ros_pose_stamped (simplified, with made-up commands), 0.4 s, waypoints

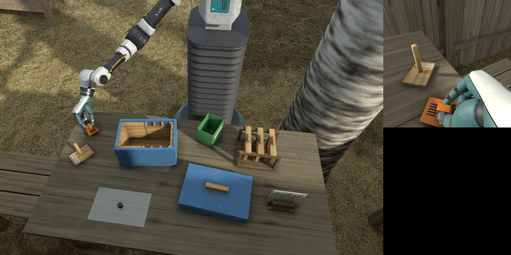R 569 -573 36, 44 40 -80, 69 -73 2, 1, tips 15 37 124, 16 61 125, 6 44 69, -10 40 61, -21 39 55. Base. Camera 1286 -31 1037, -60 -5 -80, -9 100 1
pose: {position: {x: 0.5691, y: -0.5730, z: 0.0359}, orientation: {x: -0.880, y: -0.354, z: -0.297, w: 0.110}}
gripper: {position: 0.0007}
thumb: {thumb_x: 0.0152, thumb_y: 0.0368, thumb_z: 0.1242}
index: {index_x: 0.0158, index_y: 0.0609, index_z: 0.1252}
middle: {middle_x: 0.0062, middle_y: 0.0441, middle_z: 0.0691}
ring: {ring_x: -0.0098, ring_y: 0.0400, ring_z: 0.0612}
little: {little_x: -0.0207, little_y: 0.0392, little_z: 0.0551}
base: {forward: 0.0000, left: 0.0000, turn_left: 0.000}

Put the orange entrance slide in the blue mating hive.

pose: {position: {x: 0.5348, y: -0.5101, z: 0.0709}, orientation: {x: -0.817, y: -0.518, z: -0.244, w: 0.064}}
gripper: {position: 0.0004}
thumb: {thumb_x: 0.0161, thumb_y: 0.0479, thumb_z: 0.1207}
index: {index_x: 0.0173, index_y: 0.0505, index_z: 0.1220}
middle: {middle_x: 0.0062, middle_y: 0.0442, middle_z: 0.0642}
ring: {ring_x: -0.0098, ring_y: 0.0409, ring_z: 0.0576}
little: {little_x: -0.0211, little_y: 0.0402, little_z: 0.0520}
